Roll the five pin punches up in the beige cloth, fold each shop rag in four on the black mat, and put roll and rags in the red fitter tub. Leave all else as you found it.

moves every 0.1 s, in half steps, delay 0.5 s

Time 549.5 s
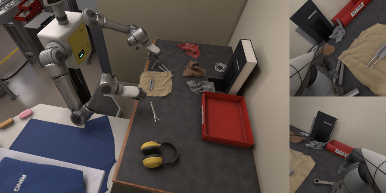C551 R493697407536591519592467481008t517534623i518569624m507547580r489544571e395727394 L519706503503600508407500536012t516469622i518430624m507453580r489456571e475693587

hold
hold
L498500501
hold
hold
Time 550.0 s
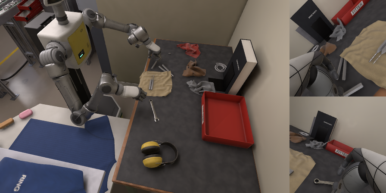C551 R493697407536591519592467481008t517534623i518569624m507547580r489544571e395727394 L519706505503600508407500537012t516469622i518430624m507453580r489456571e475693589

hold
L498504501498500501500
L497510503496502502500
L497518508496504502500
L499522512495506502500
L499524512495506502500
L498526510495506502500
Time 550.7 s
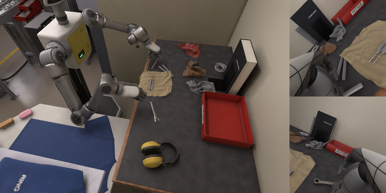C551 R493697407536591519592467481008t517534623i518569624m507547580r489544571e395727394 L519706505503600508407500537012t516469622i518430624m507453580r489456571e475693589

L500526509492506502500
L500526509492506502500
L499526507496506502500
L497524503
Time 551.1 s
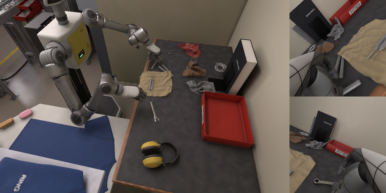C551 R493697407536591519592467481008t517534623i518569624m507547580r489544571e395727394 L519711507501600505409500540012t516469622i518430624m507453580r489456571e471696593

L496522502
L498516501
hold
L498500501
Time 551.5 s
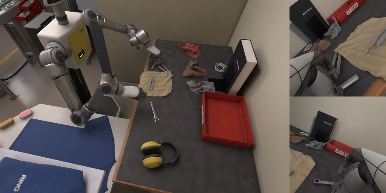C551 R493697407536591519592467481008t517534623i518569624m507547580r489544571e395727394 L519717508500600500411500545012t516469622i518430624m507453580r489456571e467699597

hold
hold
hold
L498500501
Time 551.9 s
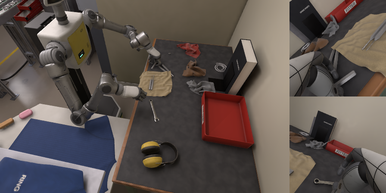C551 R493697407536591519592467481008t517534623i518569624m507547580r489544571e395727394 L519721508500600500411500545012t516469622i518430624m507453580r489456571e466701598

L498502501
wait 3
L498500501t501496500i500504500
Lt501495500i500505500
Lt501495500i501505500
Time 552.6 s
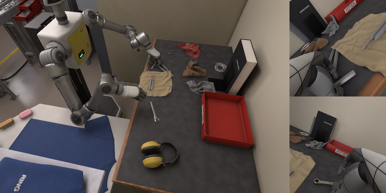C551 R493697407536591519592467481008t517534623i518569624m507547580r489544571e395727394 L519721508500600500411500545012t516469622i518430624m507453580r489456571e466701598

L498500501t501495500i501505500
Lt501495500i501505500
Lt501495500i500505500
Lt500499500i500501500
Lt500496498i500503498m500500499r500500499
Lt501495497i501505497m500500497r500500497
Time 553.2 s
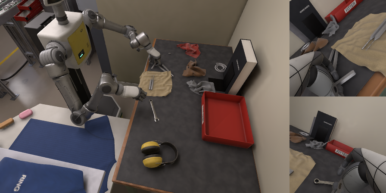C551 R493697407536591519592467481008t517534623i518569624m507547580r489544571e395727394 L519721508500600500411500545005t517465622i519434624m507453580r489456571e466701598

Lt501494498m500500496
L498498501r500500497
Lt500495499m500500497r500500497
Lt500495499m500500497
L498500501
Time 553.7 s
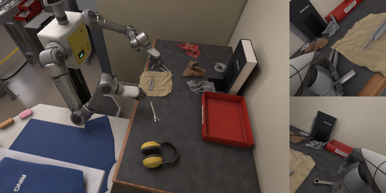C551 R493697407536591519592467481008t517534623i518569624m507547580r489544571e395727394 L519721508500600500411500545001t518462622i519437624m507453580r489456571e466701598

Lt500495498m500499498r500499498
hold
hold
L498496501
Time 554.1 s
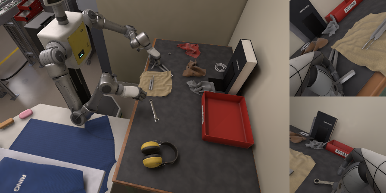C551 R493697407536591519592467481008t517534623i518569624m507547580r489544571e395727394 L519721508500600500411500545000t518461622i519437623m507453575r489456566e466701598

L498492501
L498488501
L498484501
L498482501t500494498i500505498m500500499r500500499
L498482501t500493498i501506498m500500498r500499498
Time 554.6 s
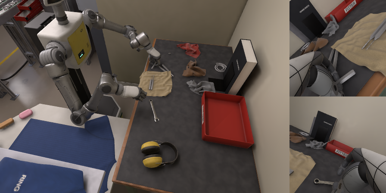C551 R493697407536591519592467481008t517534623i518569624m507547580r489544571e395727394 L519721508500600500411500545000t518461622i519438623m507452573r489455564e466701598

L498482501t500493498i501507498m500500497
L498482501t500493497i501507497m500500497r500499498
L498482501t500492497m500499497r500499498
L498484501500498500500t500492497i501508496
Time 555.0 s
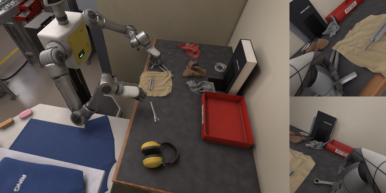C551 R493697407536591519592467481008t517534623i518569624m507547580r489544571e395727394 L519719508500600500411500545000t518461622i519438623m507452573r489455564e467700597

L498486501t500492497
L498488501t500492497
Lt500492497
Lt500492497
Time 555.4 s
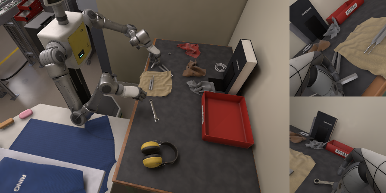C551 R493697407536591519592467481008t517534623i518569624m507547580r489544571e395727394 L519715508500600500411500545000t518460622i519439624m507452569r489454561e468699597

Lt500492497
Lt500492497
L497498499t500492497
L498496492500498500500t500492497
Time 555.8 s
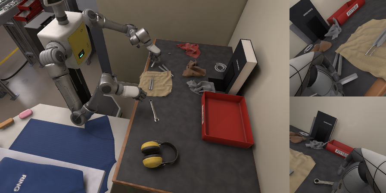C551 R493697407536591519592467481008t517534623i518569624m507547580r489544571e395727394 L519714508500600500410500544000t518461622i519439624m507451568r489453561e469698597

L499492483499496498500t500492497
L500490471499494498500t500492497
L500488461500492500500t500492497
L499486450500490500500t500492497
L498488442500488500500t500492497
L496490438500488500500t500492497
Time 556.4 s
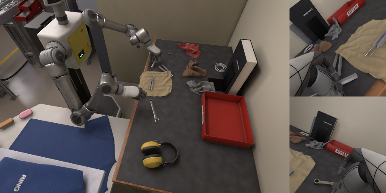C551 R493697407536591519592467481008t517534623i518569624m507547580r489544571e395727394 L519713506500600500410500543000t518461622i519439624m507451568r489453561e469698595

L496492438500488500500t500492497
L494496439499488498500t500492497
L494498439499488498500t500492497
L494498439498488501500t500492497e510494436
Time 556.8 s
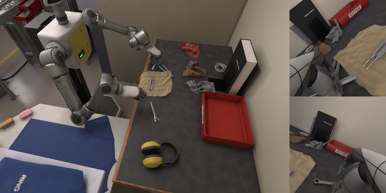C551 R493697407536591519593467481008t517534623i518569624m507547580r489544571e395727394 L519711496500600500407500536000t518461622i519439624m507451568r489453561e474698583

L493498437497490499500t500492497e508492437
L492500440499490498500t500492497e504494437
L492502440499490498500t500492497e501494436
L492500440497490499500t500492497
